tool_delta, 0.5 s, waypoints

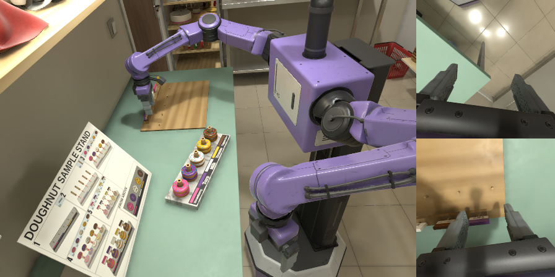R -327 682 1036, 1 100 0, 1 0 -100, 63. L 82 609 321, 0 100 0, 51 0 -86, 94. Base. Camera 780, -6 65 76, 100 10 0

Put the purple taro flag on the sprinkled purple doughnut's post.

R463478522500499505500 L500500500500500500500 B500500500
